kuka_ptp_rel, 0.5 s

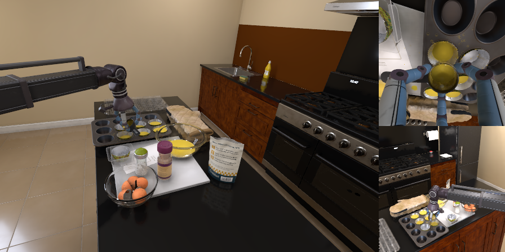R joints -80 203 191 -4 -81 -39, 217 856 1019, 9 14 -99, -50 86 8, 52, tips 0 -32 146, 31 17 146, -31 17 146. Torso joints 782. Camera 756 184 1463, -30 84 -46, 93 37 7

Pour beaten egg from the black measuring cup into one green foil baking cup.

GRIP(37.3)
